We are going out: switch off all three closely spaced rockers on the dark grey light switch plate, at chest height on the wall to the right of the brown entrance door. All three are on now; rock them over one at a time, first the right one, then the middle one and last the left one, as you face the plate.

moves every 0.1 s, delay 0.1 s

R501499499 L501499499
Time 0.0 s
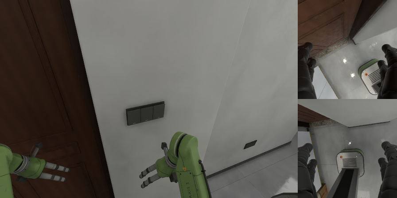C531 R512651337474595516594521527126t518426647i518574647m482574647r482426647e542629261 L393652343512591541598495482126t518574647i518426647m482426647r482574647e423629260

Rt500508503i500496502m500496502r500504502
R501500499t500537510i500481507m500481507r500519507
Rt500569507i500458510m500458510r500542510
Rt500590489i500447507m500447507r500553507
Rt500577476i500452502m500452502r500548502
Rt500544479i500470499m500470499r500530499
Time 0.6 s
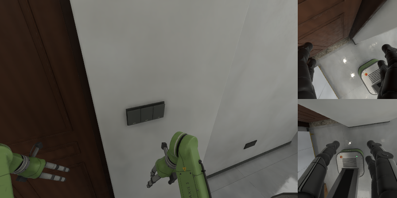C531 R513652337474595516594521527029t518494655i518539657m482539657r482461657e542630261 L394652343512591541598495482126t518574647i518426647m482426647r482574647e423629260

Rt500520487i500490499m500493500r500507500
Rt499515488i500481497m500498499r500502499
Rt494504495i500471488m500495492r500505492
Rt488490500i500474474m500489474r500511474
Rt484479502i500482457m500498459r500502459
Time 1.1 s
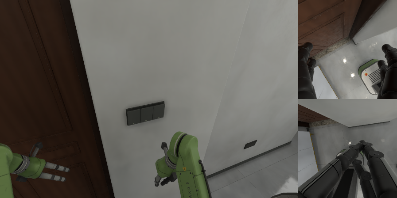C531 R513652337474595516594521527000t516520644i518527655m482507652r482493652e542630261 L394652343512591541598495482126t518574647i518426647m482426647r482574647e423629260

Rt487479502i500484459m500503463r500497463
Rt495487501i500495473m500505475r500495475
Rt498494500i500505494m500502491r500498491
Rt499499500i500504497m500503497r500497497
Ri500502497m500502498r500498498
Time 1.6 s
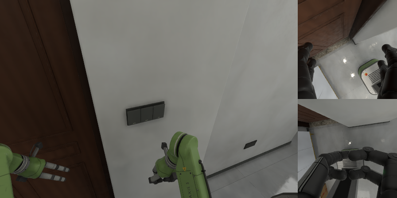C531 R513652337474595516594521527000t501499646i518510612m482510610r482490610e542630261 L394652343512591541598495482126t518574647i518426647m482426647r482574647e423629260

R501495500503499500500t500501500
R501489501507499500500t500501500
R502476505511498499500i500500499
R502462509516497499500t500501501i500499499
R503451512519496499500
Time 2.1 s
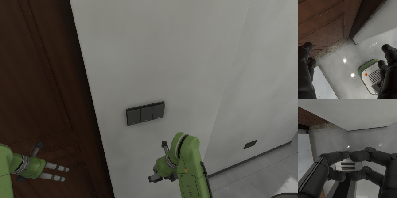C531 R513645339474593526594517531000t500500646i518512609m482511609r482489609e542629260 L394652343512591541598495482126t518574647i518426647m482426647r482574647e423629260

R504448513520495499500e500493504
R504447514520495499500e499490505
R504447515520496499500e499493509
R503448516520496499500e498496513
R503448517521496499500e498496515
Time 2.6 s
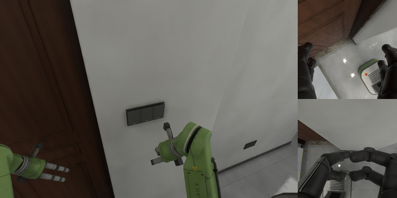C531 R514621347473581552591504541000t500500647i518511609m482511609r482489609e542627262 L393652343512591541598495482126t518574647i518426647m482426647r482574647e423630260

R502448518521496499500
R502449518520496499500
R501455519520496499500e498502524 Le500499501
R500463519521496500500
R499474516519496500500
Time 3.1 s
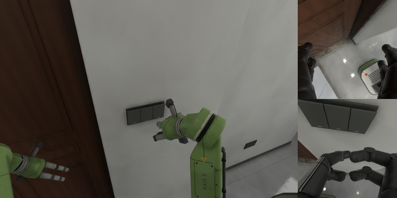C531 R515592358469557576587485546000t500500647i518511609m482511609r482489609e540624274 L393651343512591541598495482126t518574647i518426647m482426647r482574647e423629260

R498485512514497500500
R498494507509498500500
hold
hold
hold
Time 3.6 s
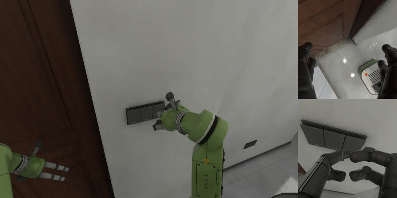C531 R514586363466542584585477546000t500500647i518511609m482511609r482489609e540628275 L394651343512591541598495482126t518574647i518426647m482426647r482574647e423629259

hold
hold
hold
R502500498
hold
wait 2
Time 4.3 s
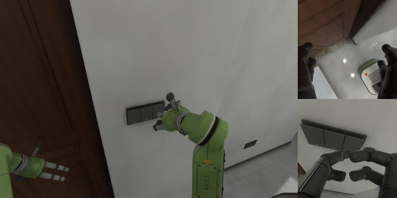C531 R514586363466542584586477546000t500500647i518511609m482511609r482489609e540628275 L394651343512591541598495482126t518574647i518426647m482426647r482574647e423629260

R501501505
R502502513
R502504524
R500505530
R498504525
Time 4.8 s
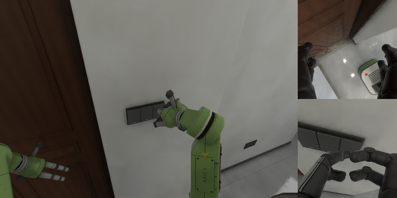C531 R514588372466543584585477546000t500500647i518511609m482511609r482489609e540627280 L393651343512591541598495482126t518574647i518426647m482426647r482574647e423629260

R497500515
R498499507
R499499501
R500499494
R498500486t500499500
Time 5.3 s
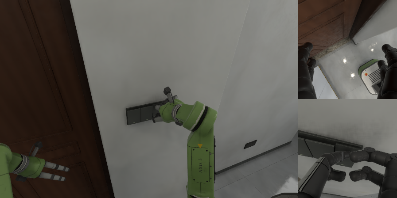C531 R513588376466542584585477546000t500501647i518511609m482511609r482489609e540627283 L394651343512590541598495482126t518574647i518426647m482426647r482574647e423629260

R491500479
R482499478
R474499485
R472499495 L500499498
R479499504
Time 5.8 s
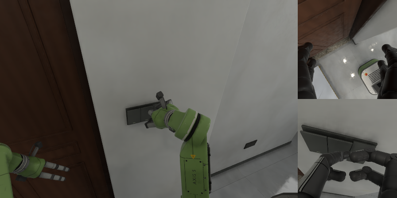C531 R504588369466542584586477546000t500500647i518511609m482511609r482489609e536628278 L394651343512591541598495482126t518574647i518426647m482426647r482574647e423629260

R487500509
R495500509
R499500504
R501499494
R499499486
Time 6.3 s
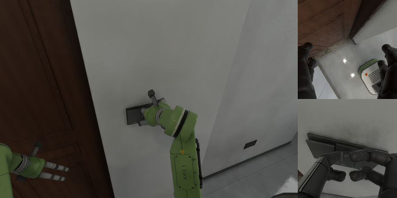C531 R500588372466542584586477546000t500500646i518511609m482511609r482489609e534627280 L393651343512591541598495482126t518574647i518426647m482426647r482574647e423629260

R491499480
R482500478
R474500485
R473499495
R479499504
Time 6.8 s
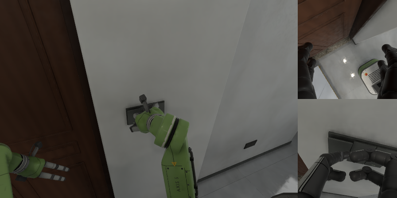C531 R492588364466542584586477546000t500500647i518511609m482511609r482489609e532628275 L393651343512591541598495482126t518574647i518426647m482426647r482574647e423629260

R488499509
R495500509
hold
R504500494
R508500485
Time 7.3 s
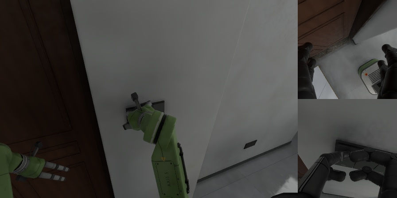C531 R487588367466542584586477546000t500500646i518511609m482511609r482489609e529627278 L393651343512590541598495482126t518574647i518426647m482426647r482574647e423629260

R516504472
R524507463
R533512458
R538516459
R537518466
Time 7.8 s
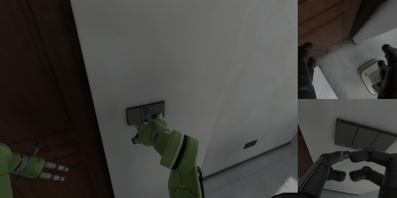C531 R498592351466542584586477546000t500500647i518511609m482511609r482489609e536632266 L394651343512591541598495482126t518574647i518426647m482426647r482574647e424628259

R531517475
R518511487
hold
R501501499
hold
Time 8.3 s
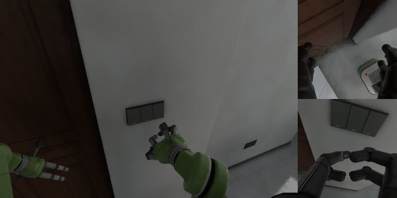C531 R508598343466542584585477546000t500500647i518511609m482511609r482489609e543637252 L393651344512591541598495482126t518574647i518426647m482426647r482574647e423628260

hold
R501499498
hold
Rt501497502i500501504m500501504r500499504
Rt505479507i500509521m500509521r500491521
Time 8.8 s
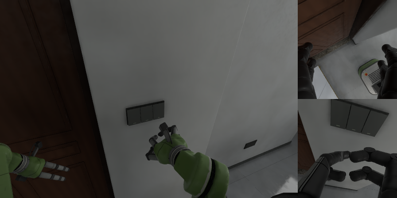C531 R508598342466542584586477546000t500500647i518511609m482511609r482489609e543637252 L393651344512591541598495482126t518574647i518426647m482426647r482574647e423628260

Rt511454507i500533537m500533537r500467537
Rt515439500i500550533m500549533r500451533
Rt513449494i500552516m500551516r500449516
Rt508470492
Ri500515498m500516498r500485498
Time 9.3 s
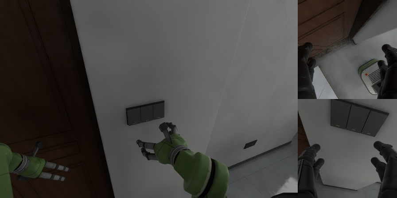C531 R508598342466542584586477546124t517430649i518570648m482569648r482431648e544637252 L393651343512591541598495482126t518574647i518426647m482426647r482574647e423628260

Rm500505499
hold
hold
Rr500499500
hold
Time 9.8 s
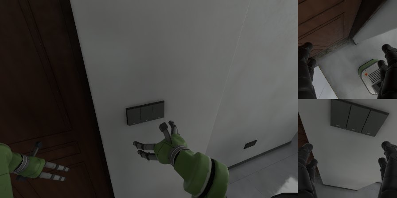C531 R508598342466542584586477546126t518426646i518574647m482574647r482426647e544637252 L393651343512591541598495482126t518574647i518426647m482426647r482574647e423628260

hold
hold
hold
hold
hold
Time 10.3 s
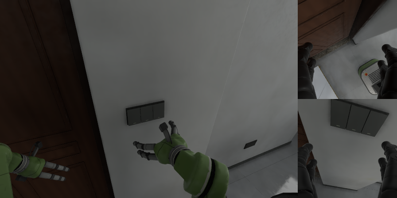C531 R508598342466542584586477546126t518426646i518574647m482574647r482426647e544637252 L393651344512591541598495482126t518574647i518426647m482426647r482574647e423628260

done
